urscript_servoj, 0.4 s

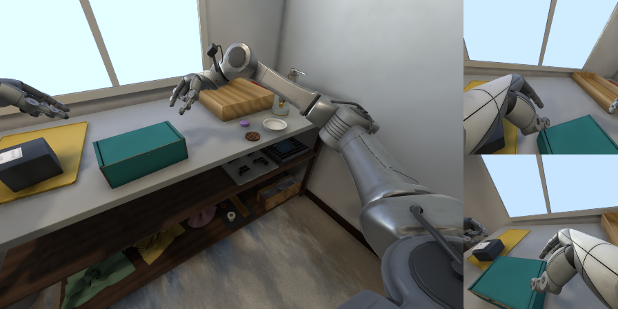R joints 68 53 -41 78 -76 57 -147, 700 -84 154, -19 72 -67, 97 26 0, 29, tips 13 19 134, 17 82 135, 7 47 80, -11 43 71. L joints 101 80 -93 93 -66 31 -126, 697 196 189, 12 -71 -69, -98 -17 0, 12, tips 15 -31 134, 16 -71 135, 7 -47 80, -11 -43 71. Torso joints 481. Base. Head -22 38. Camera 135 -33 392, 72 -30 -62, -38 -92 0
servoj([1.1859, 0.9272, -0.7190, 1.3688, -1.3292, 0.9993, -2.5706]) # right
rq_move(184) # right
set_thumb([0.013, 0.019, 0.134]) # right
set_index([0.017, 0.082, 0.135]) # right
set_middle([0.007, 0.047, 0.080]) # right
set_ring([-0.011, 0.043, 0.071]) # right
servoj([1.7563, 1.3927, -1.6315, 1.6233, -1.1439, 0.5331, -2.1931]) # left
rq_move(225) # left
set_thumb([0.015, -0.031, 0.134]) # left
set_index([0.016, -0.071, 0.135]) # left
set_middle([0.007, -0.047, 0.080]) # left
set_ring([-0.011, -0.043, 0.071]) # left
set_torso([0.481])
set_base([0.000, 0.000, 0.0000])
set_head([-0.3919, 0.6647])

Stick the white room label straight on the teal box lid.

servoj([1.1867, 0.9271, -0.7194, 1.3697, -1.3300, 0.9992, -2.5692]) # right
rq_move(197) # right
set_thumb([0.014, 0.024, 0.134]) # right
set_index([0.016, 0.078, 0.135]) # right
servoj([1.7202, 1.4268, -1.6151, 1.6275, -1.0979, 0.5358, -2.2025]) # left
rq_move(232) # left
set_thumb([0.016, -0.034, 0.134]) # left
set_index([0.017, -0.067, 0.135]) # left
set_middle([0.007, -0.047, 0.079]) # left
set_ring([-0.010, -0.044, 0.071]) # left
set_base([0.000, 0.000, -0.0001])
